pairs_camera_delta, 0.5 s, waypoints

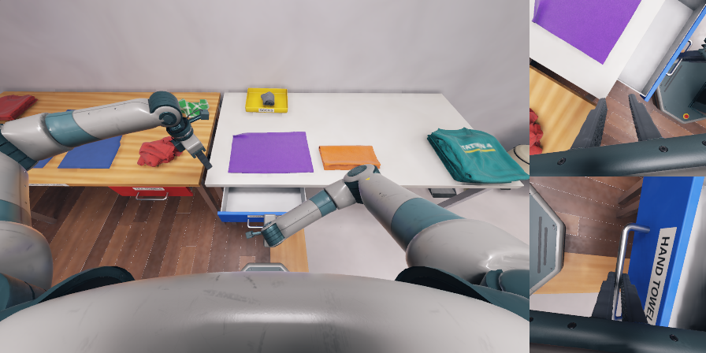R 8 250 874, -9 20 98, 1 -98 20, 12. L -233 -57 691, 10 46 88, 64 65 -41, 40. Base. Head 0 57. Camera 1566, 0 -54 -84

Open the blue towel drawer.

R: position x=+1 y=+28 z=-17 rotation rx=-1.2 ry=+0.2 rz=+1.2 grip=-12 | L: position x=+0 y=+0 z=-1 | base forward=+0 left=+0 turn_left=+0.0 | head pan=-0.1 tilt=+0.0
